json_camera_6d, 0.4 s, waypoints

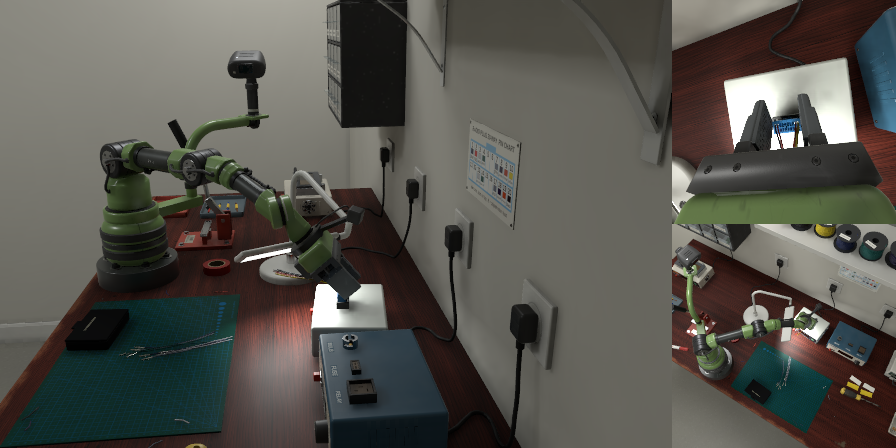R 23 106 1058, 67 71 22, -3 32 -95, 33. Camera 543, -2 -95 -32
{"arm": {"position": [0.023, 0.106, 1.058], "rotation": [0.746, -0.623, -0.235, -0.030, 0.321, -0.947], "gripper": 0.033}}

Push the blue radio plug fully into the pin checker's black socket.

{"arm": {"position": [0.023, 0.105, 1.057], "rotation": [0.747, -0.622, -0.236, -0.031, 0.321, -0.946], "gripper": 0.000}}
